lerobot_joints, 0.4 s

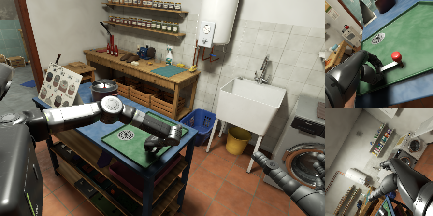R joints 52 68 -6 103 -81 42 -95, 490 -334 1398, 35 92 15, 93 -36 1, 96, tips 15 -12 123, 21 106 124, 4 106 125, -13 107 122, -28 104 102. L joints 91 13 -120 49 88 -105 157, 553 270 886, 2 14 -99, 52 -85 -11, 15, tips 15 -32 124, 24 -60 125, 5 -63 125, -10 -40 62, -21 -39 56. Torso joints 312. Base. Camera 195 -427 1591, 43 76 -48, 89 -45 8
{"right_j1.pos": 52.5, "right_j2.pos": 68.2, "right_j3.pos": -5.8, "right_j4.pos": 102.7, "right_j5.pos": -80.6, "right_j6.pos": 42.1, "right_j7.pos": -95.4, "right_grip.pos": 100, "right_thumb_x.pos": 15.0, "right_thumb_y.pos": -12.0, "right_thumb_z.pos": 123.1, "right_index_x.pos": 21.1, "right_index_y.pos": 105.7, "right_index_z.pos": 124.2, "right_middle_x.pos": 4.0, "right_middle_y.pos": 106.3, "right_middle_z.pos": 125.3, "right_ring_x.pos": -12.5, "right_ring_y.pos": 106.7, "right_ring_z.pos": 121.6, "right_little_x.pos": -28.1, "right_little_y.pos": 104.4, "right_little_z.pos": 102.2, "left_j1.pos": 90.8, "left_j2.pos": 13.3, "left_j3.pos": -119.8, "left_j4.pos": 49.2, "left_j5.pos": 87.6, "left_j6.pos": -104.8, "left_j7.pos": 156.7, "left_grip.pos": 15, "left_thumb_x.pos": 14.7, "left_thumb_y.pos": -32.1, "left_thumb_z.pos": 123.8, "left_index_x.pos": 23.8, "left_index_y.pos": -60.3, "left_index_z.pos": 125.4, "left_middle_x.pos": 5.5, "left_middle_y.pos": -63.2, "left_middle_z.pos": 125.0, "left_ring_x.pos": -10.2, "left_ring_y.pos": -40.3, "left_ring_z.pos": 62.3, "left_little_x.pos": -20.9, "left_little_y.pos": -39.5, "left_little_z.pos": 56.1, "t1.pos": 312.4, "forward.pos": 0.0, "left.pos": 0.0, "turn_left.pos": 0.0}

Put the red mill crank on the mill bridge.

{"right_j1.pos": 52.6, "right_j2.pos": 68.3, "right_j3.pos": -5.8, "right_j4.pos": 102.7, "right_j5.pos": -80.6, "right_j6.pos": 42.1, "right_j7.pos": -95.4, "right_grip.pos": 100, "right_thumb_x.pos": 14.9, "right_thumb_y.pos": -12.0, "right_thumb_z.pos": 123.1, "right_index_x.pos": 21.1, "right_index_y.pos": 105.6, "right_index_z.pos": 124.3, "right_middle_x.pos": 3.9, "right_middle_y.pos": 106.3, "right_middle_z.pos": 125.3, "right_ring_x.pos": -12.6, "right_ring_y.pos": 106.7, "right_ring_z.pos": 121.6, "right_little_x.pos": -28.2, "right_little_y.pos": 104.3, "right_little_z.pos": 102.2, "left_j1.pos": 95.7, "left_j2.pos": 14.4, "left_j3.pos": -121.1, "left_j4.pos": 52.2, "left_j5.pos": 90.5, "left_j6.pos": -107.1, "left_j7.pos": 156.6, "left_grip.pos": 0, "left_thumb_x.pos": 17.9, "left_thumb_y.pos": -58.1, "left_thumb_z.pos": 113.5, "left_index_x.pos": 21.2, "left_index_y.pos": -46.8, "left_index_z.pos": 120.5, "left_middle_x.pos": 5.7, "left_middle_y.pos": -49.2, "left_middle_z.pos": 119.0, "left_ring_x.pos": -10.1, "left_ring_y.pos": -40.8, "left_ring_z.pos": 58.1, "left_little_x.pos": -20.9, "left_little_y.pos": -39.8, "left_little_z.pos": 52.9, "t1.pos": 311.8, "forward.pos": 0.0, "left.pos": -0.1, "turn_left.pos": 0.0}
